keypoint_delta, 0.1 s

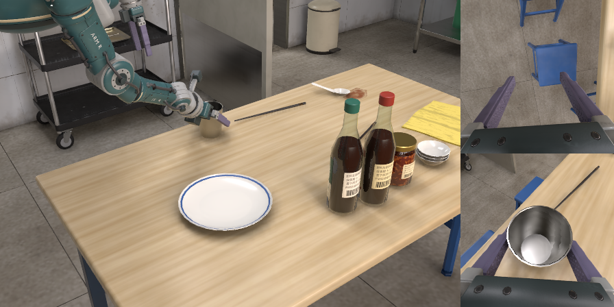R -71 693 1300, 33 66 68, 90 0 -44, 80. L -293 567 1551, 14 99 -3, 51 -10 -85, 80. Camera 729, -2 53 85, 100 3 0

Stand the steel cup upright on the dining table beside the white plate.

R500500500536501482464501517 L500500500
